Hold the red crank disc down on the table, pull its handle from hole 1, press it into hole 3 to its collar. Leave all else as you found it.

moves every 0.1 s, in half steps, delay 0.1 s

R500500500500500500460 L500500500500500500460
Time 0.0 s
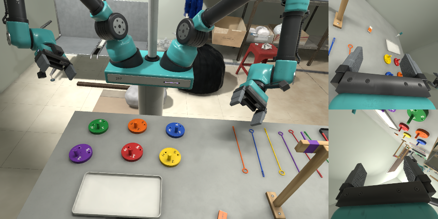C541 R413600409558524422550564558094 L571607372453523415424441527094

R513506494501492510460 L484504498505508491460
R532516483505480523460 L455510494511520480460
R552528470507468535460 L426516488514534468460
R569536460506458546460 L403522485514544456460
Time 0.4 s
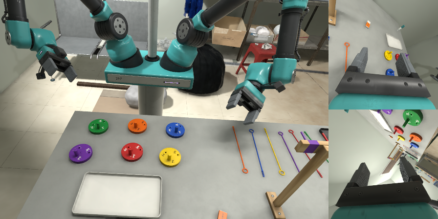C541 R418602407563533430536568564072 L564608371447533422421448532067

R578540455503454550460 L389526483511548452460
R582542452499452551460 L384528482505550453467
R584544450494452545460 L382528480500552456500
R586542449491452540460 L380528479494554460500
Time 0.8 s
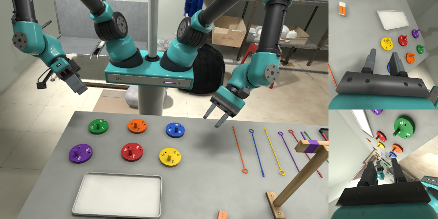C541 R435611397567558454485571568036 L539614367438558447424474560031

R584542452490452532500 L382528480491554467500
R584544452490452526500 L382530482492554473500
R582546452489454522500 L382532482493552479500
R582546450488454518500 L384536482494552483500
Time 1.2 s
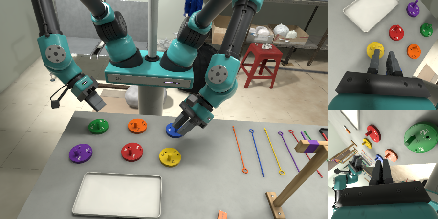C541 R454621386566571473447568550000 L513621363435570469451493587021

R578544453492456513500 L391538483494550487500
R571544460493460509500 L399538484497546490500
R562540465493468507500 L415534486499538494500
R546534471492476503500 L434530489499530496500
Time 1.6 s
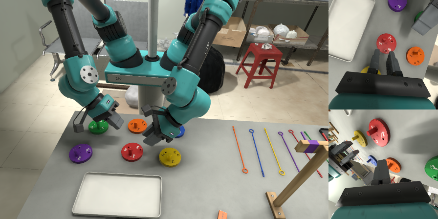C541 R470632376565575490428565525000 L490629359435575491486500599021

R530520482494484501500 L459520494500520498500
R511508492 L484510498
L498500500
R500500502500500500500
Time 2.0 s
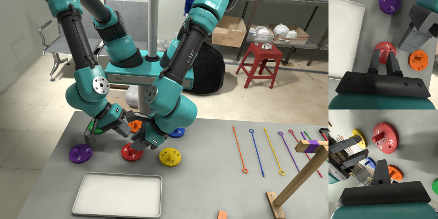C541 R475635373565576494425565515000 L482633358435576499498500600021

hold
R507510495 L498504498
R518526485 L493510497
R522538483 L489516495
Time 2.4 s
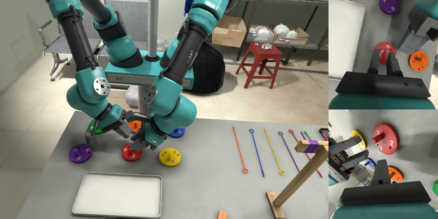C541 R477637372565576494425565515000 L482633358435576499498500600021

R518538485 L485518496
R511532492 L486522498
R505524495 L488522500
R502518500 L490518499
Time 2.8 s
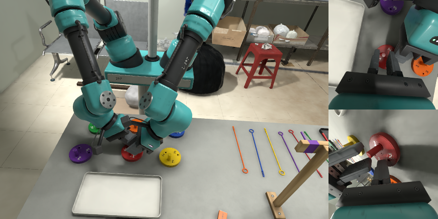C541 R480644369565576494425565515000 L479638358435576499498500600021

R500524502 L492516499
R500530502 L496512499
R500534502 L498510498
R500536502
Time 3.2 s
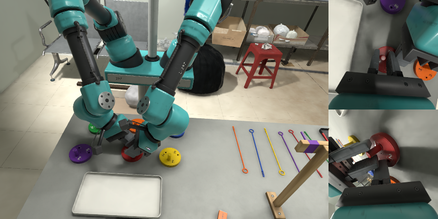C541 R480644369566575493426566514000 L477641358435576499498500600021

hold
L500502498500500500479
hold
hold
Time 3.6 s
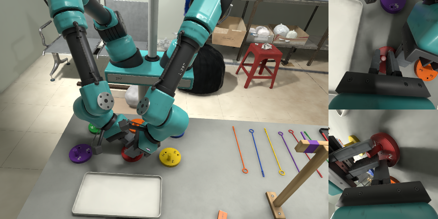C541 R480644369566575492427566514000 L477641357435576499498500600014

L500500500
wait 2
L500496500
L500492500
L500486500
L500482500
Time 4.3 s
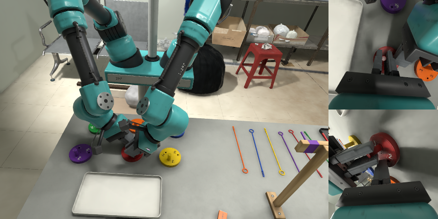C541 R480644369566575492427567514000 L477641357435576498497500600010

L500480500
L500486500
L500494498
hold
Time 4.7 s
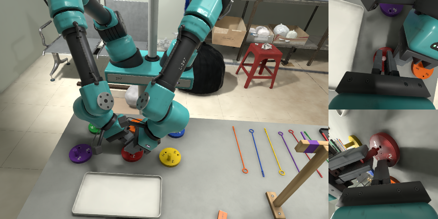C541 R480644369566575492427567514000 L477637358435576498498500600010

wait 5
L500502498
hold
hold
hold
L511500507
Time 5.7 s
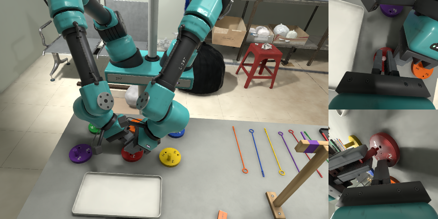C541 R480644369566575492427567514000 L477637357435576499498500600010

L524498515
L533500520
L533502520
L522506513
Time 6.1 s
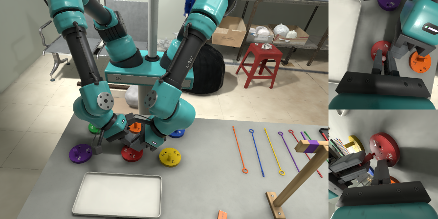C541 R480644369566575492427567514000 L483637361435576498497500600010

L513506506
L505504503
hold
hold
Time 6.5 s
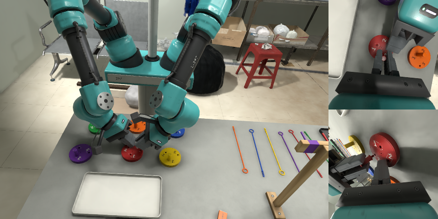C541 R480644369566575492427567514000 L485638362435576499498500600010

hold
L500504498
L500508500
L500510500
L500512500
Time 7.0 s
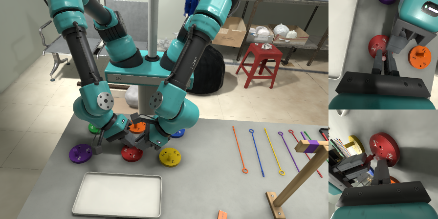C541 R480644369566575492427567514000 L485639363435576499498500600010

L500514498
L500518498
L500520498
L500524498
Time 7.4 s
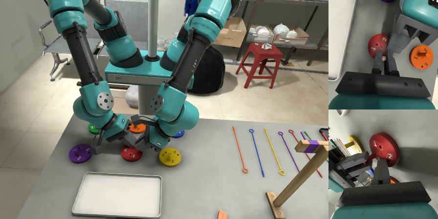C541 R480644369566575492427567513000 L485640362435576499498500600010

L500520498
hold
L500514500
L500508500
L500502500
L500500500
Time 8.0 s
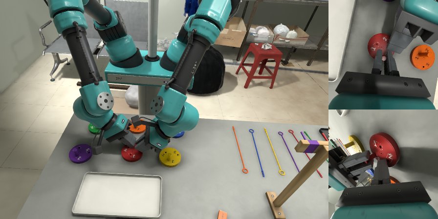C541 R480644369566575492427567513000 L485641362435576498498500600010

L500498498
L500498498500500500500
hold
hold
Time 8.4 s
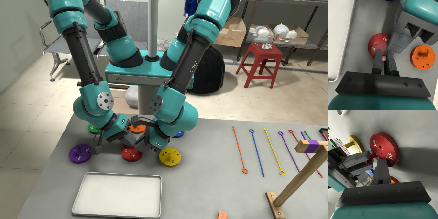C541 R480644369566575492427567514000 L485641362435576498497500600010

R500528502 L500500500500500500510
R500518502 L500500500500500500508
R500508502
R498496502 L502498498
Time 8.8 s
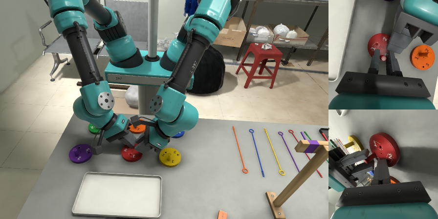C541 R480644369566575493426566514000 L485641362435576498498500600018

R490480503 L508488499
R482464503502500502540 L516474502500500500522
R472450504 L527456502
R462438503 L536442501500500500529
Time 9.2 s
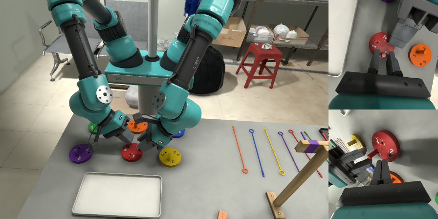C541 R477639370565576494425565515005 L488637363435576499498500600025

R460438506 L543436502
R460444504 L543438502
R468456503 L535450501
R476468501 L522466501
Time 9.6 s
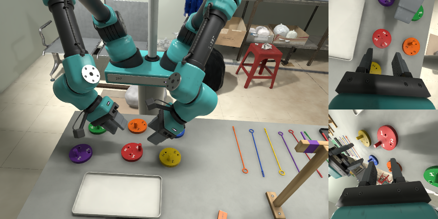C541 R469626370565576494425565515040 L497623363435576498497500600050

R486482502 L512482500
hold
hold
hold
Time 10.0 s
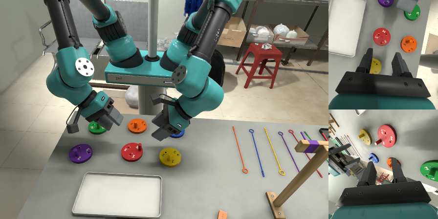C541 R466623371565576494425565515040 L499620363435576498497500600050

hold
hold
hold
hold
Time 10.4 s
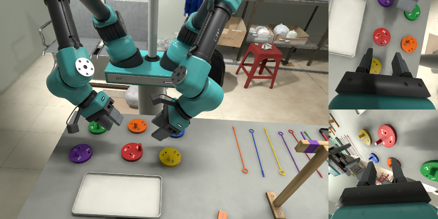C541 R466623371565576494425565515040 L499620363435576498497500600050

hold
hold
hold
hold
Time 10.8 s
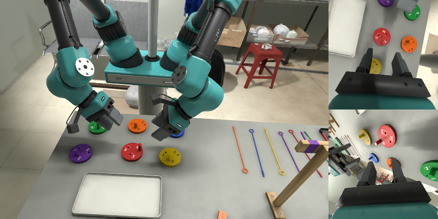C541 R466623371565576494425565515040 L499620363435576498497500600050

done
